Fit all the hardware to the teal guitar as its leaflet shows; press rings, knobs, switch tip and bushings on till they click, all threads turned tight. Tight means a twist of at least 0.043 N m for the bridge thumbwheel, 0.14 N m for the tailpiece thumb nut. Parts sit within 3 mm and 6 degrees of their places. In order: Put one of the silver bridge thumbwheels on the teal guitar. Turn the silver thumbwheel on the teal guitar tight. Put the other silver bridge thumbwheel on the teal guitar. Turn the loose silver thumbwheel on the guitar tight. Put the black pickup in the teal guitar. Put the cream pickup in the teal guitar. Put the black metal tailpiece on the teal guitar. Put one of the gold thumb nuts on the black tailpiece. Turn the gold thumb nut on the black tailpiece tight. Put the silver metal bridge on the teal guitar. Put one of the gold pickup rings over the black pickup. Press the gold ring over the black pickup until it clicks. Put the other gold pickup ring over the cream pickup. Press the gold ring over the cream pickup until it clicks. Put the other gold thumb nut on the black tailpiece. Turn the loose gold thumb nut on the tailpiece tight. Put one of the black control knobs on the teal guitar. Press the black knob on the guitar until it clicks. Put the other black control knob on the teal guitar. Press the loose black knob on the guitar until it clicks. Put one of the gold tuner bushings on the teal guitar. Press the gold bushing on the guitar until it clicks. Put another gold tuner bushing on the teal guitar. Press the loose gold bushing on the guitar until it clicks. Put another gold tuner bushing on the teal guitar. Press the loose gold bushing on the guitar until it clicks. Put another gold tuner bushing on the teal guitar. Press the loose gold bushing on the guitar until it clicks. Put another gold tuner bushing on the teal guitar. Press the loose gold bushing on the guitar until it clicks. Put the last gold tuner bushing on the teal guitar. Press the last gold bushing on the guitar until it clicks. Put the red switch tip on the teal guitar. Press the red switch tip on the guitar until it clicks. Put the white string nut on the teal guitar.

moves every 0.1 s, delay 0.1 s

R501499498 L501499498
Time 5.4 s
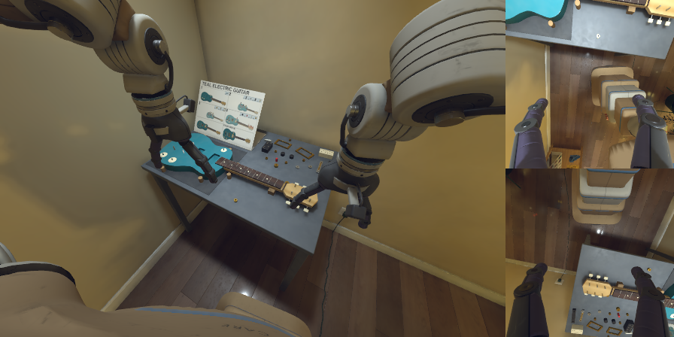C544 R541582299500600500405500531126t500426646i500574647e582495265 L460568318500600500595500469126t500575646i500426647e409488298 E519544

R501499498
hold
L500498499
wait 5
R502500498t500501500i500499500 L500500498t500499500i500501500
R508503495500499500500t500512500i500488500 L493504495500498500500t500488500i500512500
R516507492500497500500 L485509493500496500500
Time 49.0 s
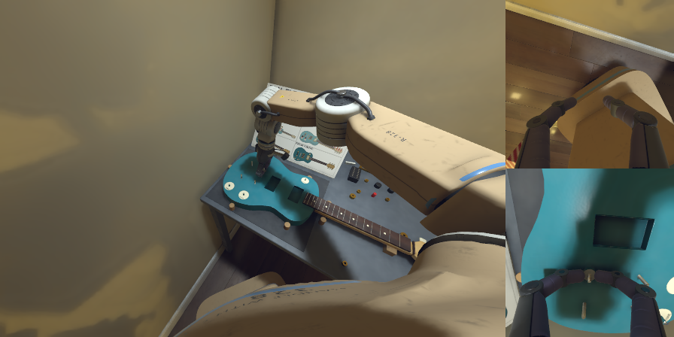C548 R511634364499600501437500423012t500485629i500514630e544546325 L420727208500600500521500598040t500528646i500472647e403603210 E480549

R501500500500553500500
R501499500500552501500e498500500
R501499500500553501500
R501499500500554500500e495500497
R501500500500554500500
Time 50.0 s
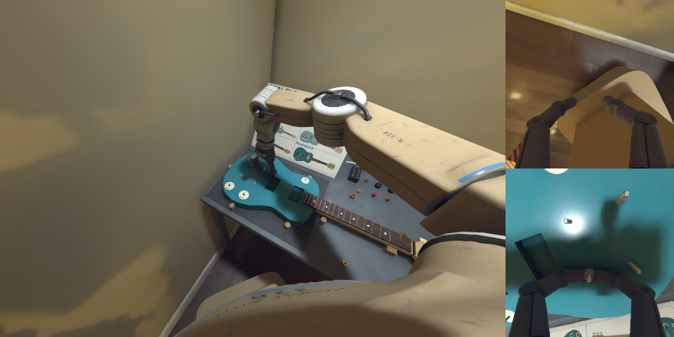C548 R511634364500600501452500587012t500484629i500513630e542545325 L420727208500600500521500598040t500528646i500472647e402603210 E480549

R502499499500544500500
R501500498500531500500
R501501498500515500500
hold
hold
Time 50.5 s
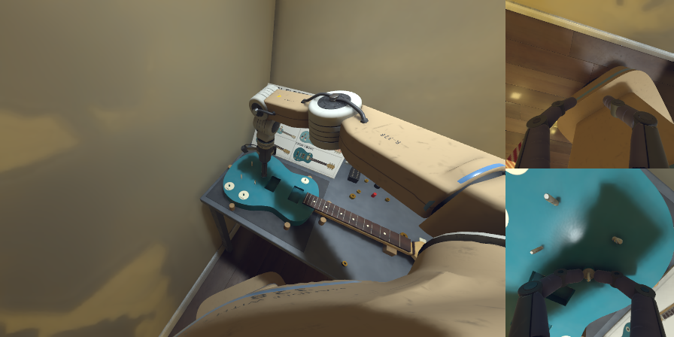C548 R511633365501600500506500600013t500484630i500513630e540547324 L420727208500600500521500598040t500528646i500472647e402603210 E480549

Rt500506497i500490495
Rt500502499i500497499
Rt500499500i500501500
Rt500497500i500503500
Rt500494500i500506500
Rt500492501i500509501
Rt500497501
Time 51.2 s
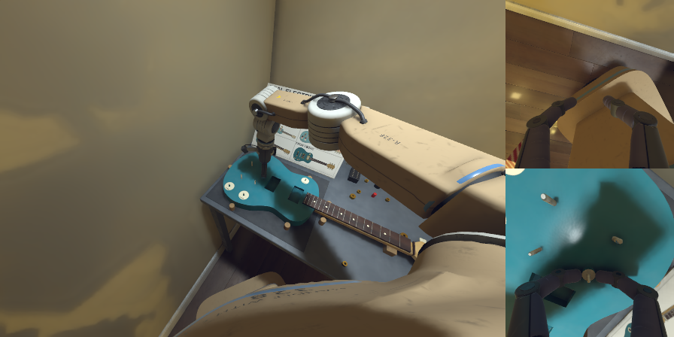C548 R511634364501600500506500600023t500478630i500518630e540547323 L420727208500600500521500598040t500528646i500472647e402603210 E480549

Ri500504500
Ri500501500
Rt500501500
hold
R502496498
R501492498
R501487498e505489502
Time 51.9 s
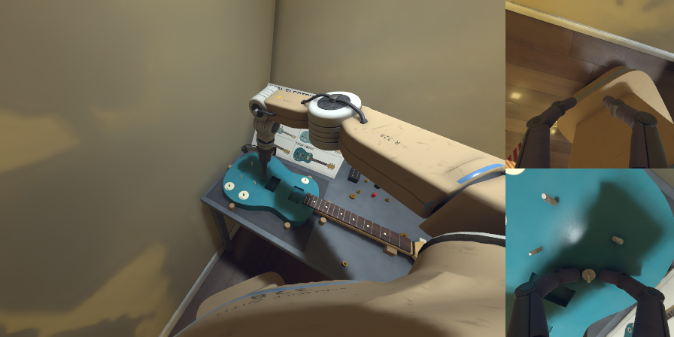C548 R511633364501600500505500600027t500478630i500522630e541546324 L420727208500600500521500598040t500528646i500472647e402603210 E480549

R503484498501499500500t500498500i500501501e511485505
R512482496500496500500e522482507
R522482493500491500500i500501500e534482509
R536487490500485500500e547482509
R547492487499480500500e554484505
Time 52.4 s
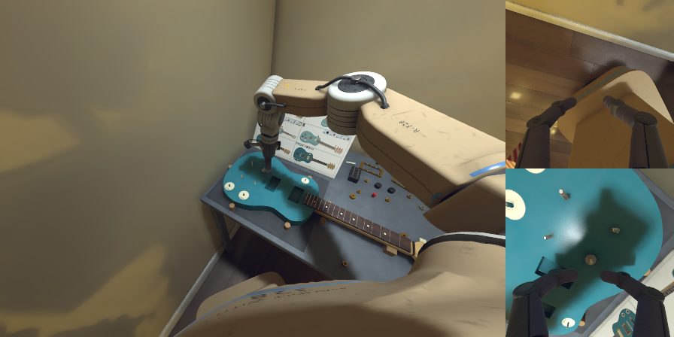C548 R517625363501600502496498600030t500476630i500522631e557536328 L420727208500600500521500598040t500528646i500472647e403603210 E480549

R552497485499477500500e555488501
R552498486499477500500
R552500486499477500500
R551500486499477500500
R551500486499477500500
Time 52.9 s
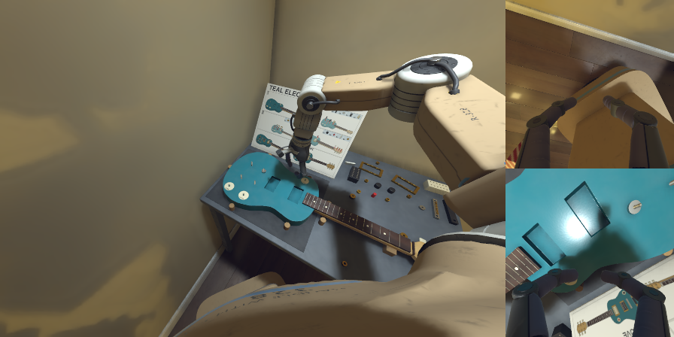C548 R544624356500600501455499589030t500476630i500523631e586532326 L420727208500600500521500598040t500528646i500472647e402603210 E480549

R550501486499478500500
R551501486500478499500
R551501487500477499500
R550501486499477499500
R550501486500477500500
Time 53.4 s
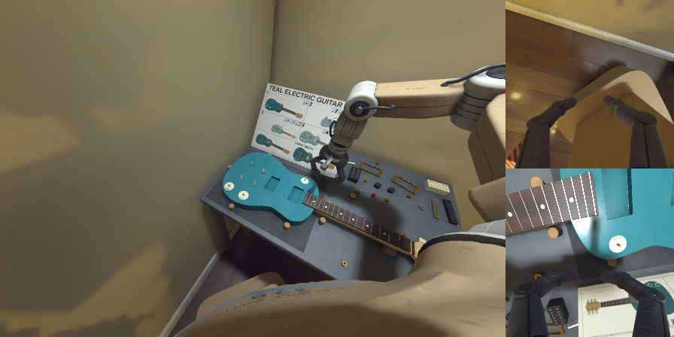C548 R572626349500600501422499563030t500476630i500523631e609532315 L420727208500600500521500598040t500528646i500472647e402603210 E480549

R550501487500477500500
R551500487500477499500
R552501486500477499500
R550501486500477499500
R550500486500477499500
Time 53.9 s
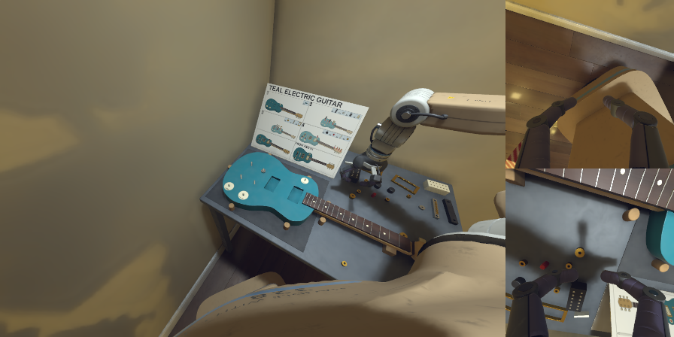C548 R599627343499600501403499526030t500476630i500523631e624536299 L420727208500600500521500598040t500528646i500472647e402603210 E480549

R551500486500476499500
R550501486500477499500
R550501487500477499500
R551501487500476499500
R550501487500477499500
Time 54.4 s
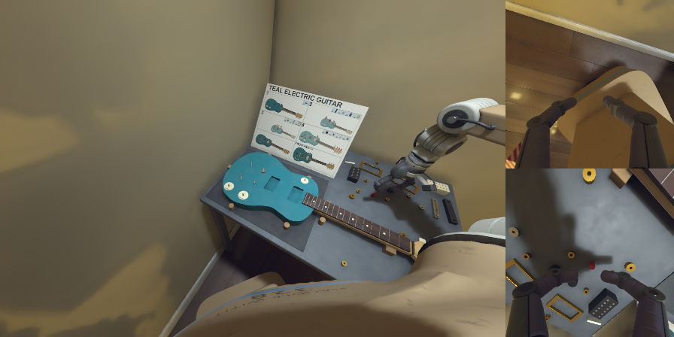C548 R627628336499600500402499483030t500476630i500523631e631539286 L420727208500600500521500598040t500528646i500472647e402603210 E480549

R549502486501477499500
R549503487501477499500
R545505488500479499500
R540508490500481499500
R529511493501486499500
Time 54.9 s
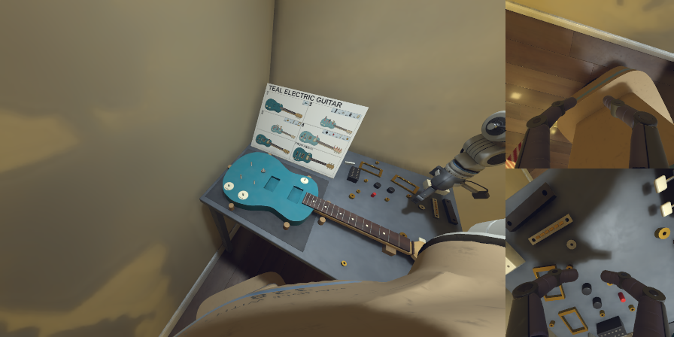C548 R652631330499600500416499446030t500476630i500523631e631540286 L419727208500600500521500598040t500528646i500472647e401603210 E480549

R519511495501491499500
R509507497
R502501499500499499500
hold
hold
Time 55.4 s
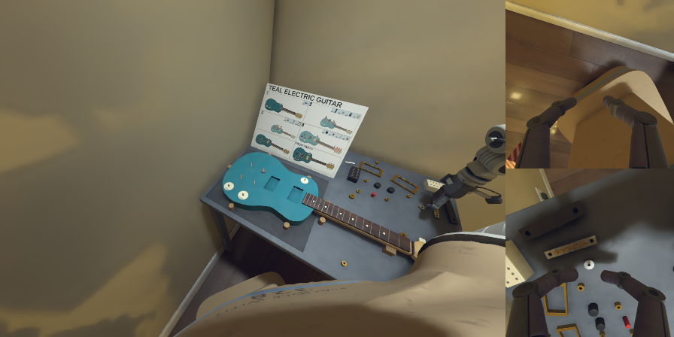C548 R660635328499600500423500436030t500476630i500523631e630541289 L419727208500600500521500598040t500528646i500472647e402603210 E480549

hold
hold
R498498499
R497498499
hold
hold
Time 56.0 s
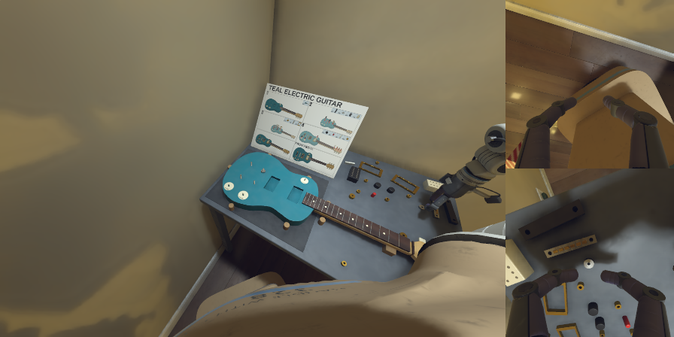C548 R659635328499600500423500436030t500476630i500523631e630541289 L420727208500600500521500598040t500528646i500472647e402603210 E480549

hold
R500507500
R501516501500499499500
R500519500
R500516499
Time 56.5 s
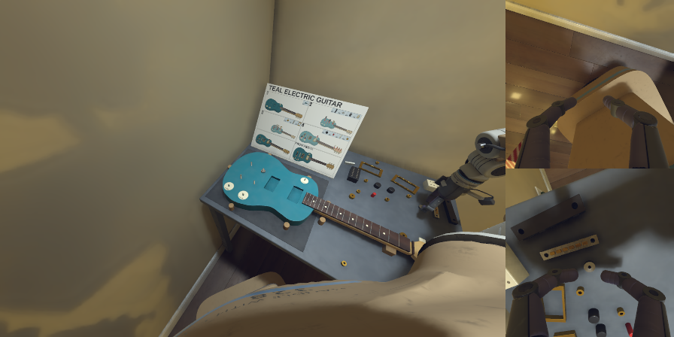C548 R659641329500600500423500436030t500476630i500523631e628542292 L420727208500600500521500598040t500528646i500472647e402603210 E480549

R500511498
R499506499
R499502498
hold
Rt500501500
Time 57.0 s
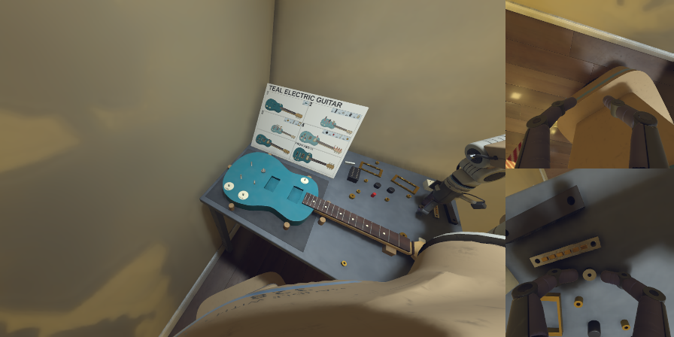C548 R660645329500600500423501436030t500476630i500523630e628544293 L420727208500600500521500598040t500528646i500472647e402603210 E480549

Rt500506500i500496501
hold
hold
Ri500496501
Rt500502501i500496501
Ri500496501
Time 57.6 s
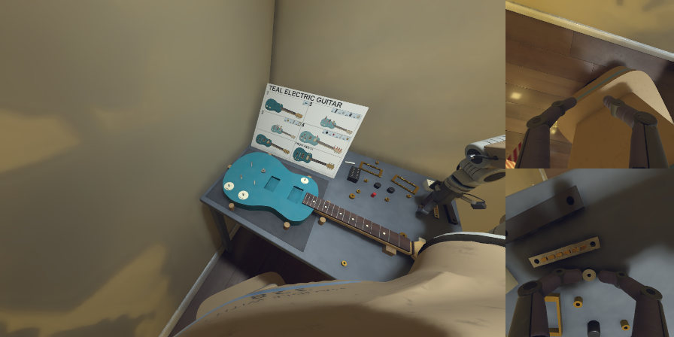C548 R660645329500600500423500436020t500482629i500518630e628544293 L420727209500600500521500598040t500528646i500472647e402603210 E480549

Rt500503501i500496501
Rt500503500i500496500
Rt500501500i500498500
Rt500503498i500493497
Rt500508495i500485492
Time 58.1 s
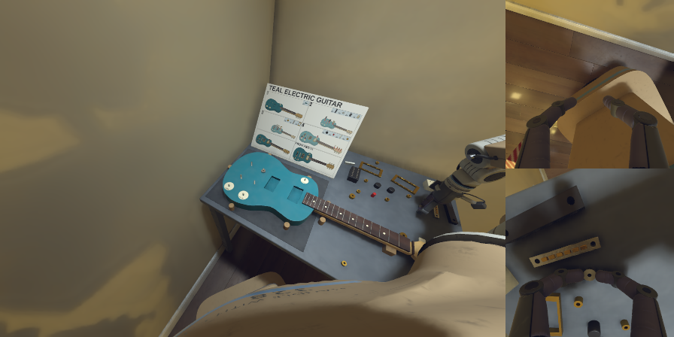C548 R660645329500600500423500436015t500484630i500515630e628544293 L420727209500600500521500598040t500528646i500472647e402603210 E480549

Rt500512493i500480488
hold
Rt500513493i500480488
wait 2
R499497499
R499494499
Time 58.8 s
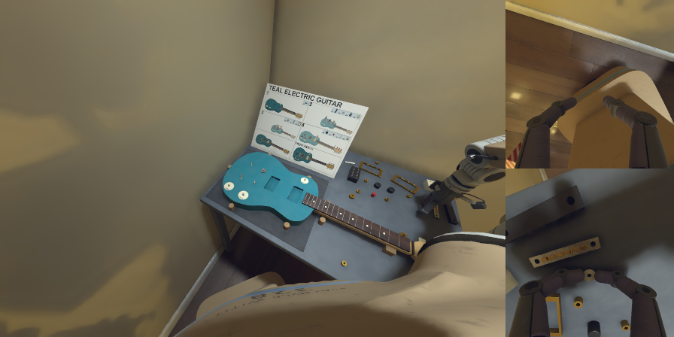C548 R660645329500600500423500436012t500485629i500514630e628544293 L420727208500600500521500598040t500528646i500472647e402603210 E480549

R500489499
R498485499
R489482500500495500500
R478480501500488500500
R463481503500479500500
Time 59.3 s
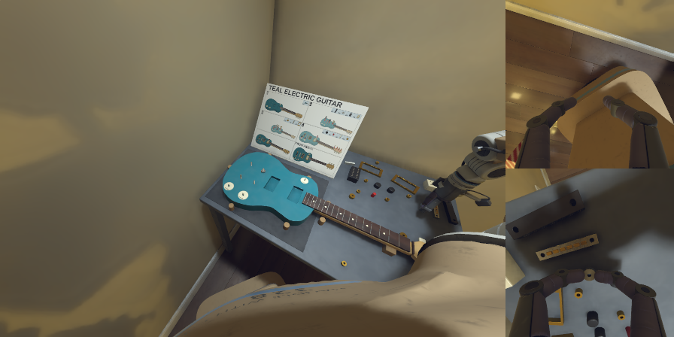C548 R657639329500600501427501432012t500485629i500514630e630541288 L419727208500600500521500598040t500528646i500472647e401603210 E480549

R452484505500473500500
R446488506500470500500
R445491506499469500500
R445492506499469501500
R444493506500469501500
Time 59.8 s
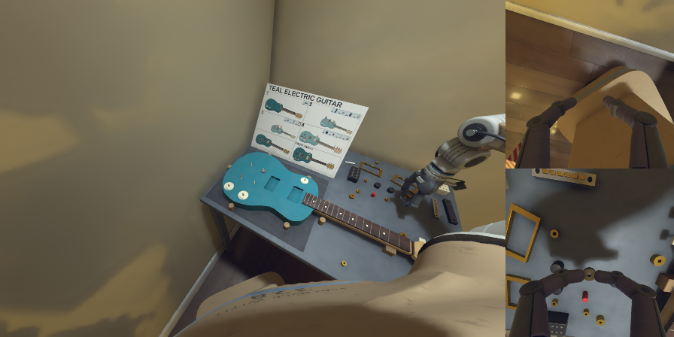C548 R631633333501600501470501405012t500485629i500514630e632540285 L420727208500600500521500598040t500528646i500472647e402603210 E480549

R444494505500469501500
R444494506499469501500
R445494506499469501500
R445493506500469500500
R446493505500469500500
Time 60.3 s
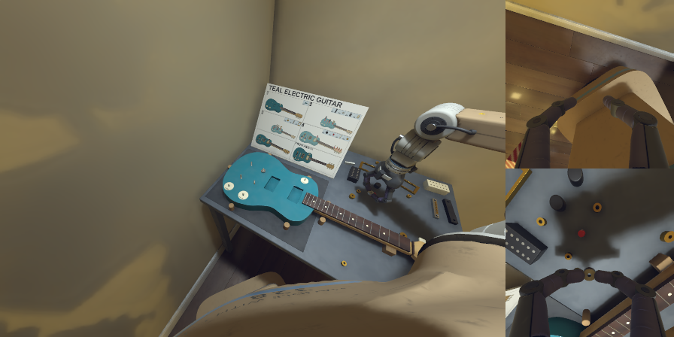C548 R601630336501600501527500404012t500485629i500514630e626538297 L420727208500600500521500598040t500528646i500472647e402603210 E480549

R445494505500469501500
R445494506500469501500
R445493506500469500500
R445493506499470500500
R446494506499470501500e461493529
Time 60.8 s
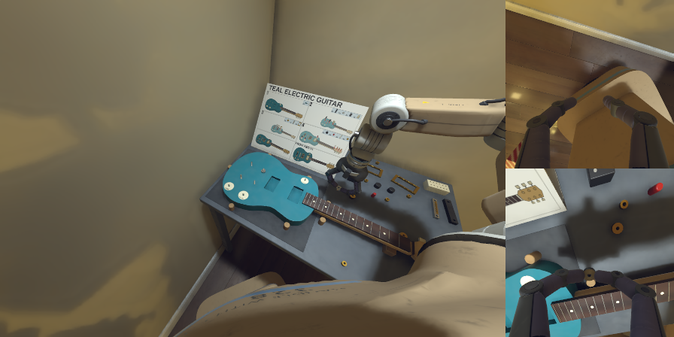C548 R572627339501600501576500435012t500485629i500514630e610537314 L420727208500600500521500598040t500528646i500472647e402603210 E480549

R446494506500469501500e458488528
R446493506501469500500e453488525
R446493506500470500500e450491521
R445493506500469500500
R445494506500469500500
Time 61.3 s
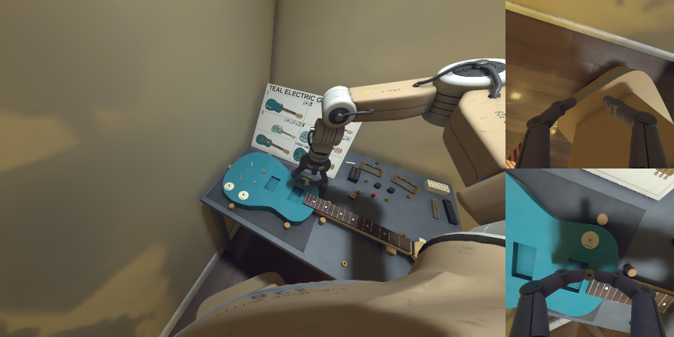C548 R543625343501600500599499487012t500485629i500514630e584532326 L420727208500600500521500598040t500528646i500472647e402603210 E480549

R446495506500470501500
R446496506500469501500
R447497506500469500500
R451499505501471500500
R456502505501475501500
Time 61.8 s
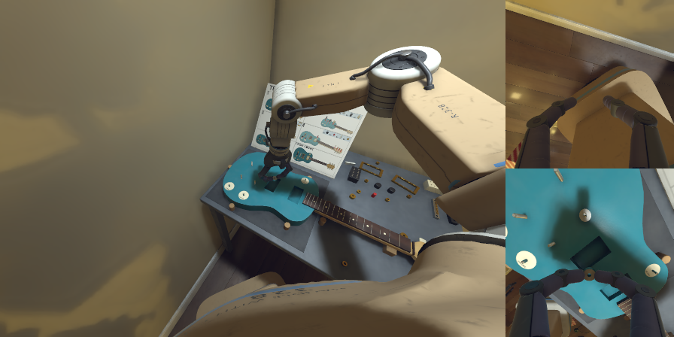C548 R514623346501600500590499543012t500485629i500514630e556530328 L420727208500600500521500598040t500528646i500472647e402603210 E480549

R468506504500481501500
R480510502500488501500
R490507501501494501500
hold
hold
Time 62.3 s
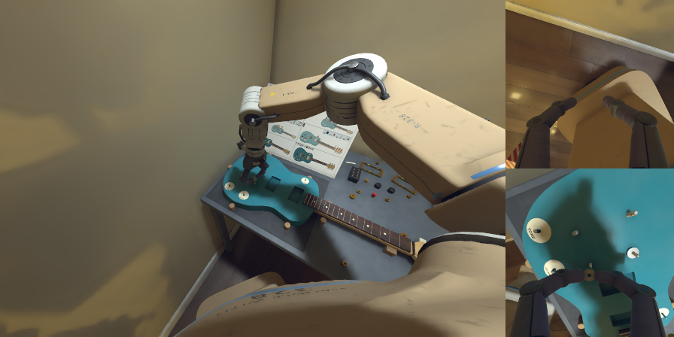C548 R501627348500600500577500564012t500485629i500514630e545533326 L420727208500600500521500598040t500528646i500472647e403603210 E480549

hold
hold
R501499499
R502499499
R503500498
hold
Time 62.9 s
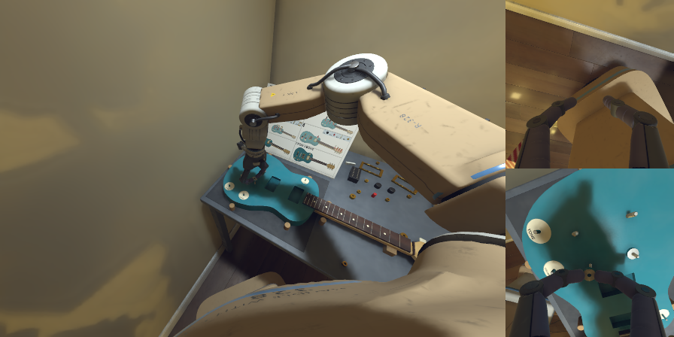C548 R501627348500600501577500564012t500485629i500514630e545533326 L420727208500600500521500598040t500528646i500472647e403603210 E480549

R502499499
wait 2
R501500500
R501501501
R502502500499500500500
R501502499
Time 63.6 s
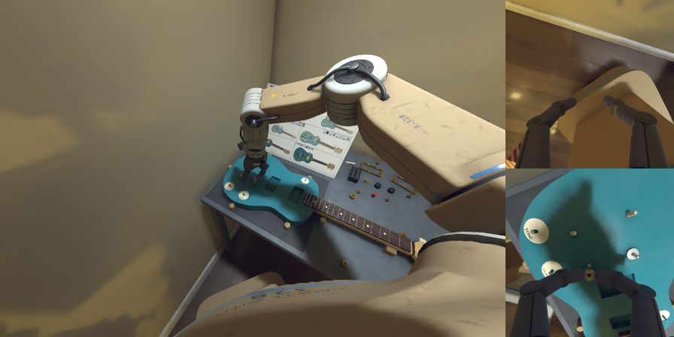C548 R502628348500600500577500564012t500485629i500514630e545534326 L420727208500600500521500598040t500528646i500472647e403603210 E480549

R501503499
R501504499
R501506499
R501508499
R501509499
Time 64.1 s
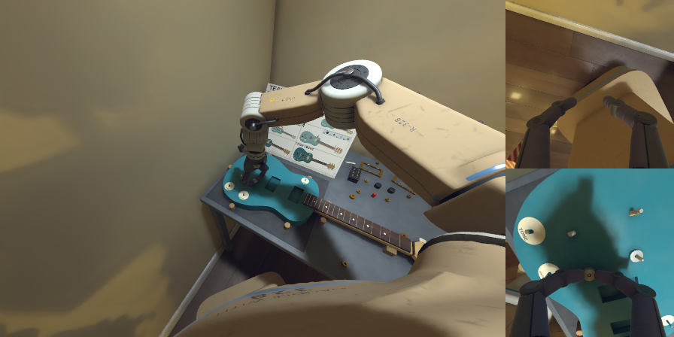C548 R502631348500600500577500564012t500485629i500514630e544536326 L420727208500600500521500598040t500528646i500472647e402603210 E480549

R501507500
hold
hold
R501500500501516500500
R501500499501533500500t500510494i500483489
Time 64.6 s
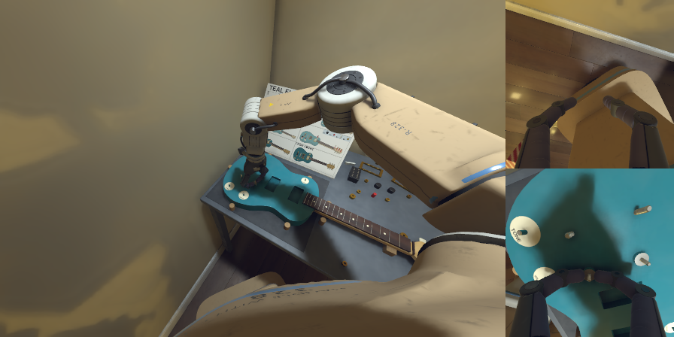C548 R502634348500600500582500557012t500485629i500514630e544538326 L420727208500600500521500598040t500528646i500472647e402603210 E480549

R502500499500546501500t500509495i500484491
R502500500500553501500i500485491
R501500499500557500500t500508496i500486492
R501500499500557500500e497505500
R501499500500557500500e497499499
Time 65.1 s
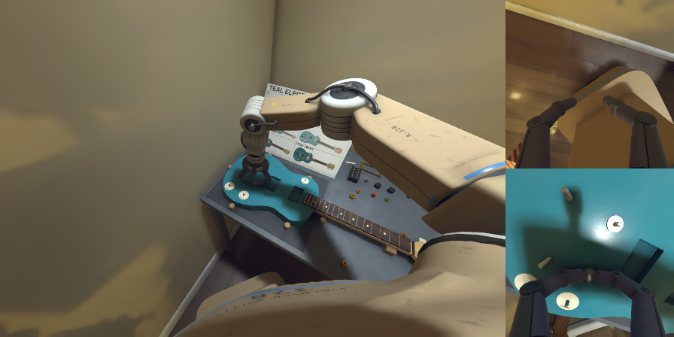C548 R502634348500600500594500467012t500485630i500514630e545542326 L420727208500600500521500598040t500528646i500472647e402603210 E480549

R501499500500558500500t500507496i500487493e498500499
R501500500500558500500e498502499
R501499500500557500500e498500499
R501499500501556500500e498499499
R501499500501556500500e499501499
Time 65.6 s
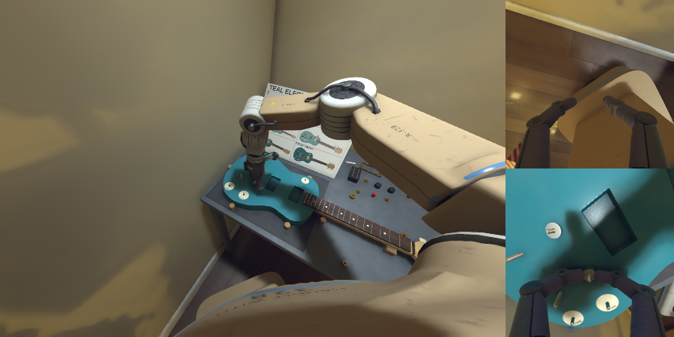C548 R502634348500600501517501402012t500485629i500514630e545542326 L420727208500600500521500598040t500528646i500472647e402603210 E480549

R501499500500557501500e499501500
R502499500500558501500e498499501
R502499500500557500500
R501499500500558500500e497501499
R501499500500557500500e496499499
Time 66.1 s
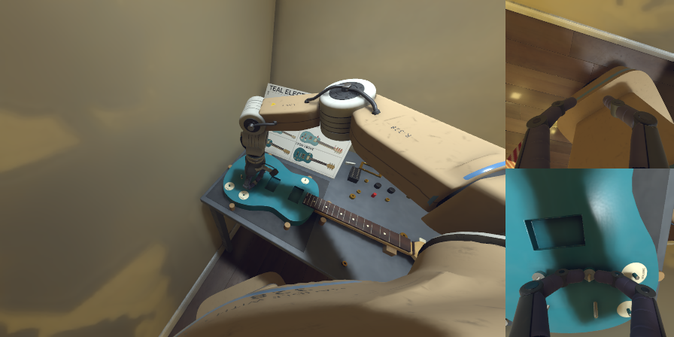C548 R501634348500600500423500436012t500485629i500514630e545542326 L420727208500600500521500598040t500528646i500472647e403603210 E480549

R502499500501557500500e497500500
R502499500501556500500e497500500
R502499500500557501500e499500500
R502499500500556501500e499500500
R502499500500556500500e498502499
